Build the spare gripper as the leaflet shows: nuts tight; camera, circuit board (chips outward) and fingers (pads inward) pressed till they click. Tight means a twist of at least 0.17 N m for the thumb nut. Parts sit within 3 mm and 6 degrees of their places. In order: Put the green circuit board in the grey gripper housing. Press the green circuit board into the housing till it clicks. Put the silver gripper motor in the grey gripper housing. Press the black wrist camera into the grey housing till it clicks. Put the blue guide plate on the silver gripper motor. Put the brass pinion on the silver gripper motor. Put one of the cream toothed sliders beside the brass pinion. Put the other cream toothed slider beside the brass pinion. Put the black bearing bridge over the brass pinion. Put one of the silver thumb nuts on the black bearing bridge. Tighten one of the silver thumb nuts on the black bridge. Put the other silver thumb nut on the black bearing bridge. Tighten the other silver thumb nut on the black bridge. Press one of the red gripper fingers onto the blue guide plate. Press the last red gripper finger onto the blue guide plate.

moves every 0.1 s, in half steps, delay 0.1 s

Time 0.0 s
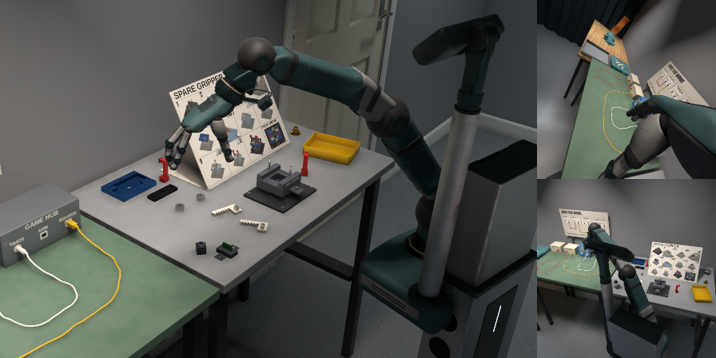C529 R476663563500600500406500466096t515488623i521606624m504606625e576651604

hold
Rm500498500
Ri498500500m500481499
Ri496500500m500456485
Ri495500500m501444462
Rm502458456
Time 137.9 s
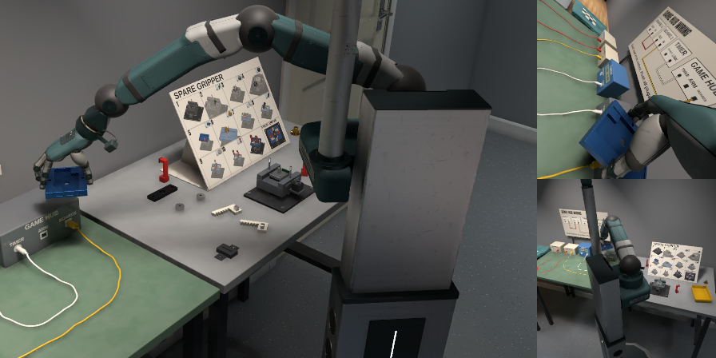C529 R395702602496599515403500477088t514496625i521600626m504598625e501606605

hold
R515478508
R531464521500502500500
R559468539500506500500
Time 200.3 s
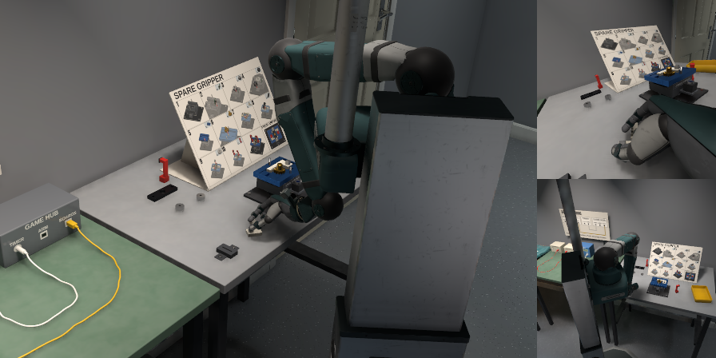C529 R505743631423564493493503600014t515526625i515567625m506543573e520630630

Rm500500501
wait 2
R500498500509492491500
R498496500517484480500
R496496499522480477500
R496496499522478477500
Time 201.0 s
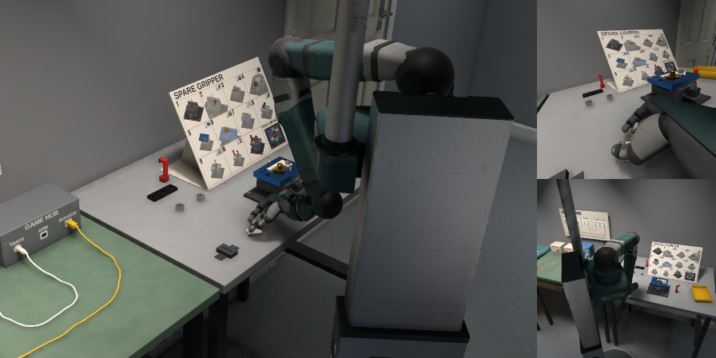C529 R505743631428569492487498599014t515526625i515567625m506543574e520629630

R496496499522478477500
R496498499522478477500
R496498497520478477500
R496498497520476477500
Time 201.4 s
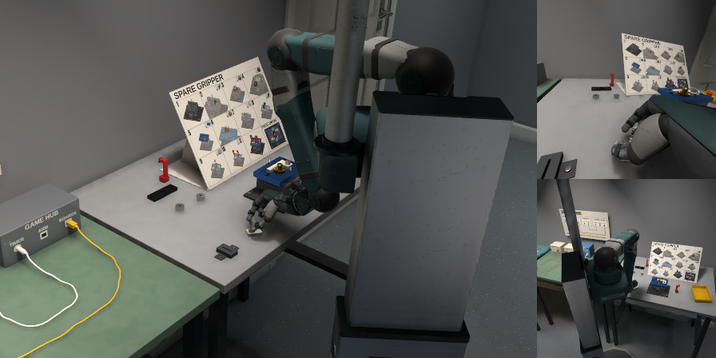C529 R505742631442581494471485594014t515526625i515567625m506543574e519624630

R496496497522476477500
R496496499521476479500
R496498497519476479500
R496498497519476479500
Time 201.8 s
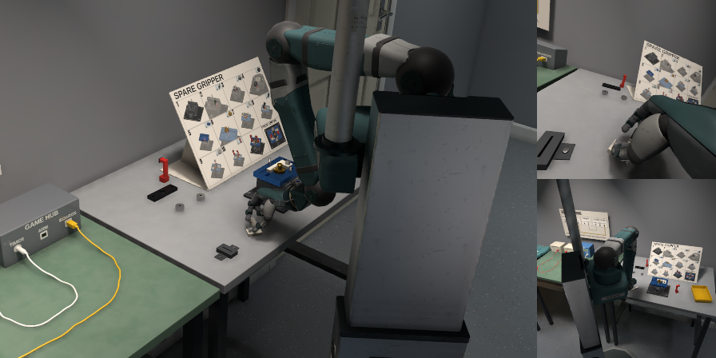C529 R505742631456590499452478585014t515526625i515567625m506543574e518620629

R496498497519476479500
R496498497519476479500
R496498497519474479500
R496498497519474479500
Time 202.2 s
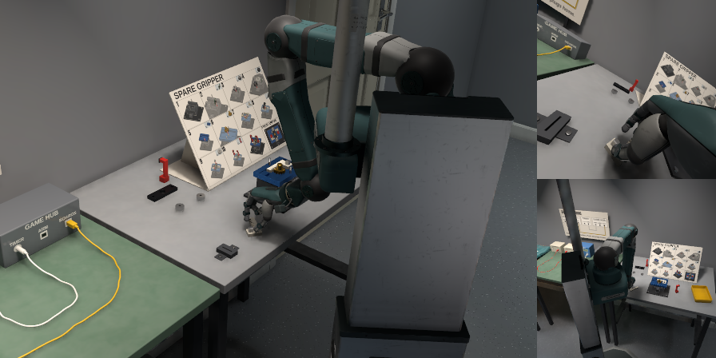C529 R504742631470595506435475572014t515526625i515567625m506543574e517616628

R496498497521474481500
R496498497521474481500
R497500495519474481500
R497500495519474481500
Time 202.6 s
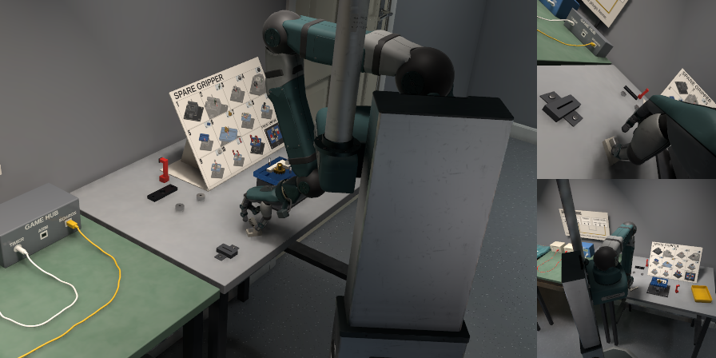C529 R504742631482597516419476554014t515526625i515567625m506543574e516613626

R497500495519474481500
R496498497519474483500
R498500498519474483500
R499500496519472481500
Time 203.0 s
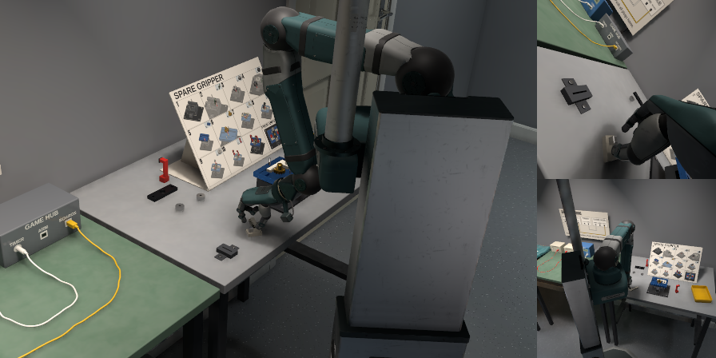C529 R504742631491596527408482534014t515526625i515567625m506543574e515611624

R499500496519472481500
R499500496519472483500
R498500498519472483500
R498500498519474485500
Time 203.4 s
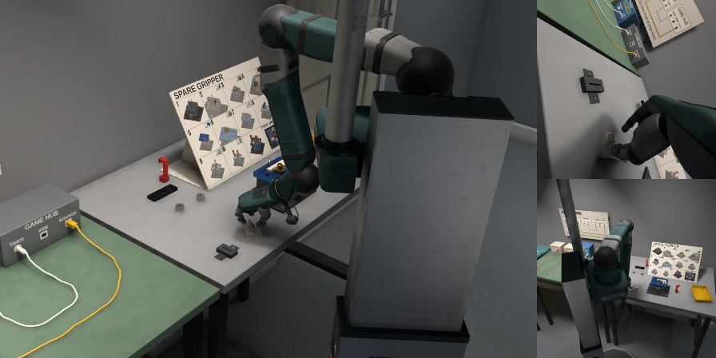C529 R504742630497592540401491513014t515526625i515567625m506543574e514609622

R500500498511484492500
R500500498505494497500
hold
hold
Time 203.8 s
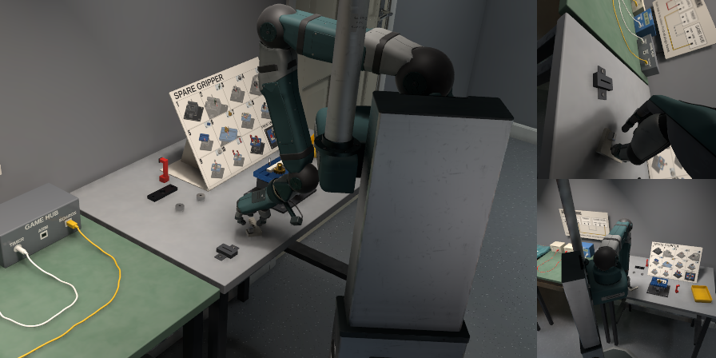C529 R504742630498588548400498500014t515526625i515567625m506543574e513609621

hold
R500486500
R502472500
R502464500
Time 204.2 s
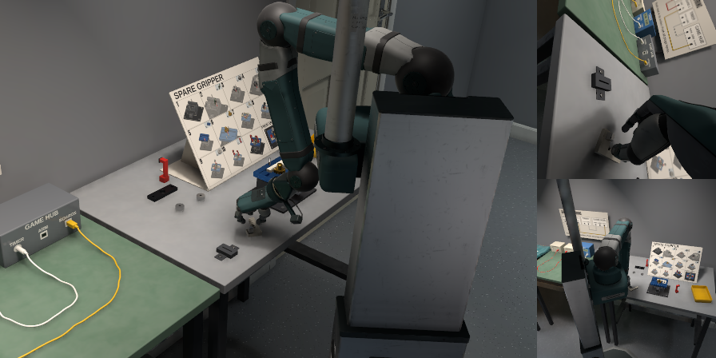C529 R503740630498588548400498500014t515526625i515567625m506543574e513608621

R500466500
R500478500
hold
hold
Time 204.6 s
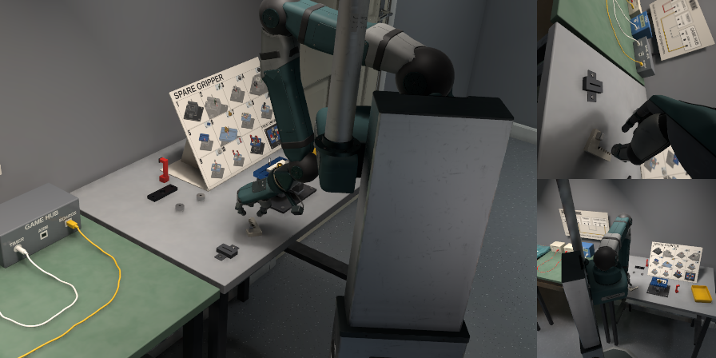C529 R504734630498588548400498500014t515526625i515567625m506543574e514601621

hold
B504500502
B516500506
B532500514
B546501523
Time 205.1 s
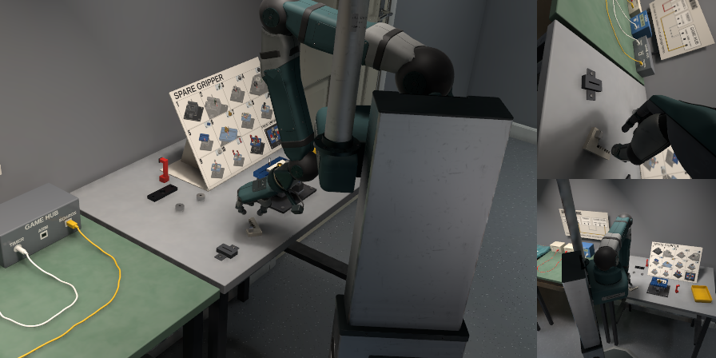C529 R504734632498588548400498501014t515526625i515567625m506543574e514601623

B553502528
B553502527
B545502523
B532502516
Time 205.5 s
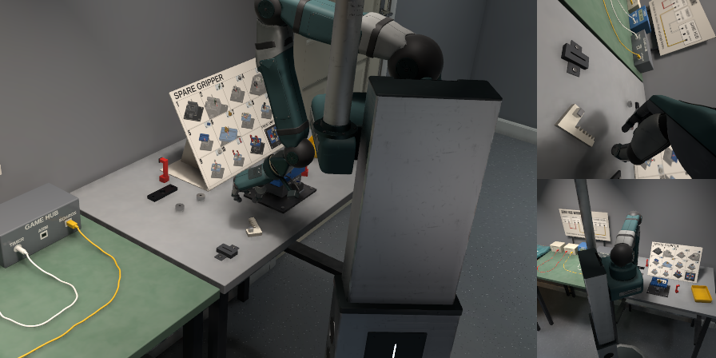C529 R500734649496588547400498495014t515526625i515567625m506543574e510601639

B516501509
B504501509
B499501519
B499501535
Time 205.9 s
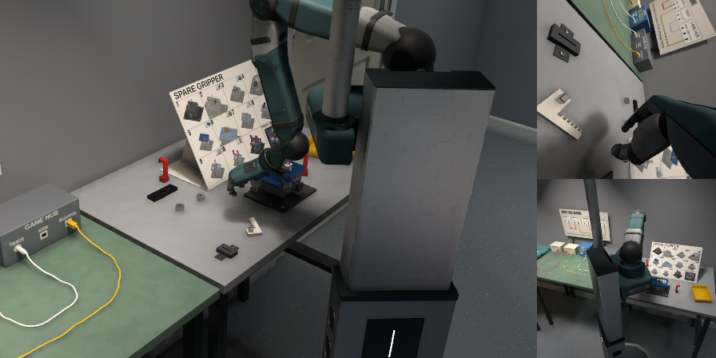C529 R496734654494588547400498491014t515526625i515567625m506543574e508601645

B500501551
R498500500 B501501563
B500501570
B500501573
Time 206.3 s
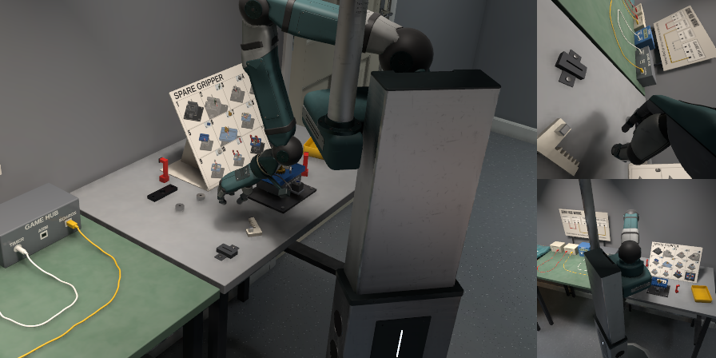C529 R489734641488588546403498477014t515526625i515567625m506543574e501601634

B500501571
R502500500500500500500 B500501565
B500501555
B500501541
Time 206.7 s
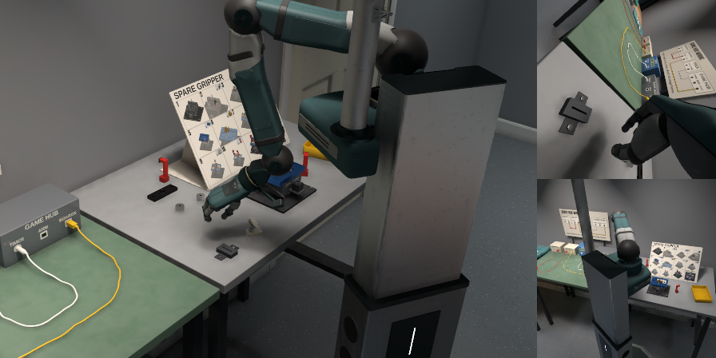C529 R481734620478588542409498458014t515526625i515567625m506543574e495601616

B500501525
R500500502
R499500504
hold
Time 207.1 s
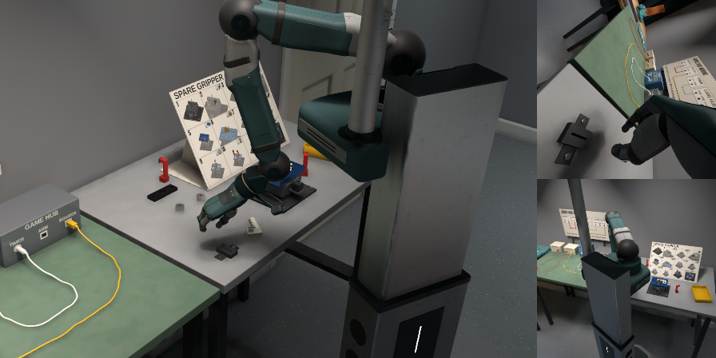C529 R479734612475588540413498450014t515526625i515567625m506543574e493601609

hold
hold
R511484506500502500500 B500500500
R524470516500504500500
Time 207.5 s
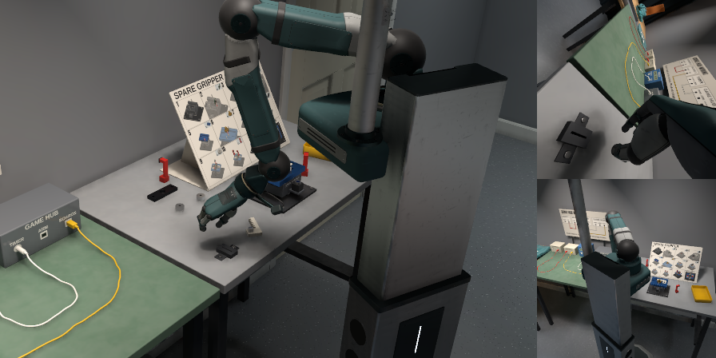C529 R479734612475588541413498451014t515526625i515567625m506543574e493601609

R546478531500510500500
R564498544500516500500
R577510552500520500500
R577512554502520500500
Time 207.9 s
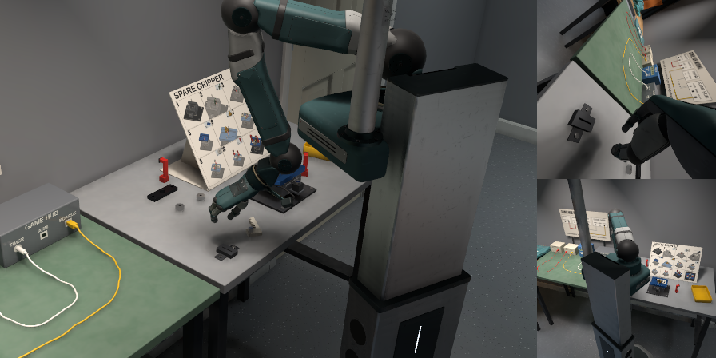C529 R488731618478588542410498457014t515526625i515567625m506543574e494600614

R571514549502520500500
R560518542502518500500
R540528528502514500500
R522534517
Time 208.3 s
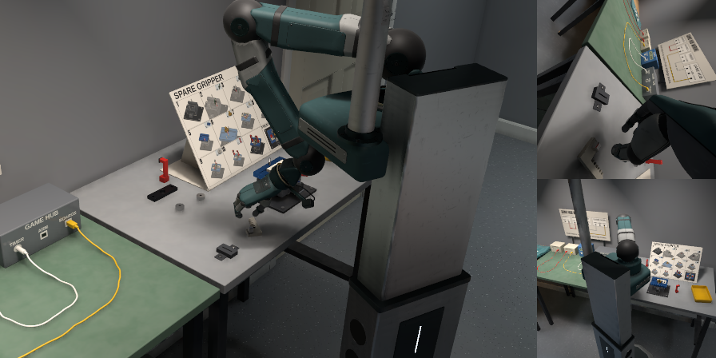C529 R503734627484588545405498470014t515526625i515567625m506543574e494609627

R509524507
hold
hold
hold
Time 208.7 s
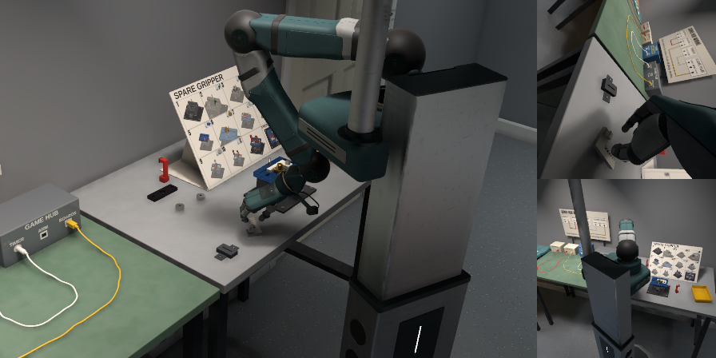C529 R505738630485587546404498473014t515526625i515567625m506543574e495616630

hold
R496518499
R492534499
R494538499
R498530500
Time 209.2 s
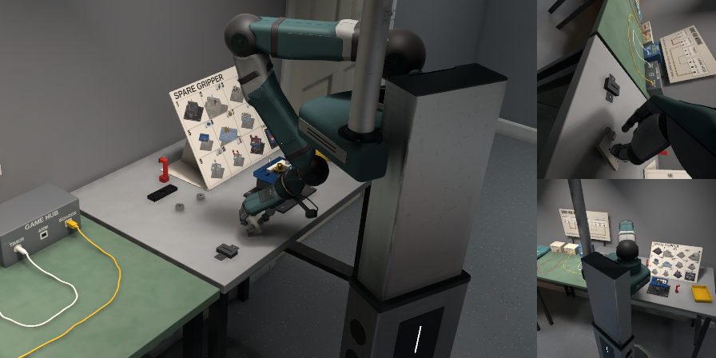C529 R505742630485587546404498472014t515526625i515567625m506543574e495619629

R500516500
hold
Rt502499500
Rt502505500i500495500
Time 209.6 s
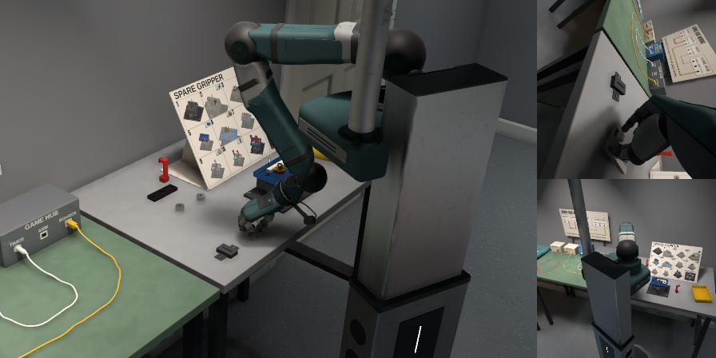C529 R504745630485587546404498472013t513527624i515567625m506543574e495622629

hold
Ri500495500
Rt501505500i500494500
Rt502505500i500499500
